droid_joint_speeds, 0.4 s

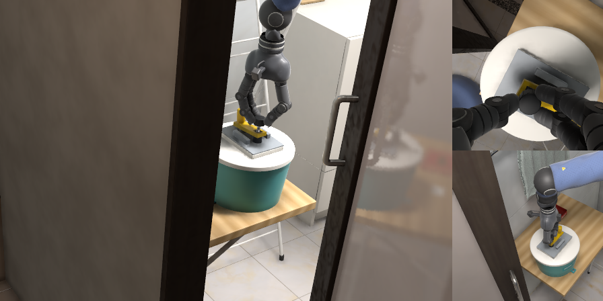R joints 121 39 -125 104 -70 19 -154, 773 -269 237, 0 0 -100, 58 -82 0, 17, tips 0 -21 176, 15 19 178, -15 19 178. Torso joints 633. Base. Camera 1647 1129 1083, -42 -75 -50, -89 44 10

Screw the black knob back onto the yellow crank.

[-0.02, 0.00, 0.00, -0.01, 0.01, -0.01, 0.00, 0.99, 0.000, 0.000, 0.000, 0.000, 0.000, 0.000, 0.000, 0.000, 0.000, 0.000, 0.000, 0.000, 0.000]
